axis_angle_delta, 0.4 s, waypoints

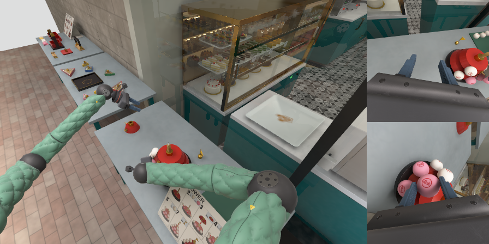R 685 196 153, 55 39 -74, 51 55 66, 55. L 915 460 289, 54 -54 -64, -71 -71 0, 56. Base. Camera 313 -254 998, 61 39 -69, 53 -85 -1

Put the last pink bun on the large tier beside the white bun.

right position: 2.0 -0.9 -1.2; gripper: 4.5
left position: 0.0 0.0 0.0; rotation: 0.43 0.71 -0.56 0.5
base: 0.0 0.0 0.0
